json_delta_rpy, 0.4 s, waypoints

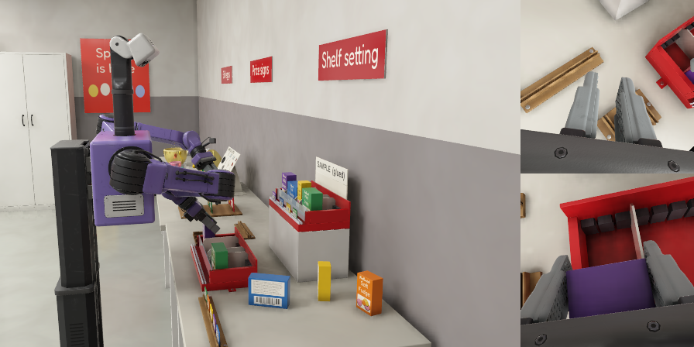R 349 179 113, 69 0 -72, -1 -100 0, 69. L 401 432 249, 49 -50 -71, -71 -70 0, 20. Base. Camera 104 -1560 628, 23 96 -18, 97 -24 0

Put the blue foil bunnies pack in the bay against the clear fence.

{"right": {"position": {"x": -3.1, "y": -1.1, "z": 19.8}, "grip": 0.85}, "left": {"position": {"x": 0.2, "y": 0.3, "z": -0.2}}, "base": {"forward": -0.1, "left": 0.0, "turn_left": 0.0}}
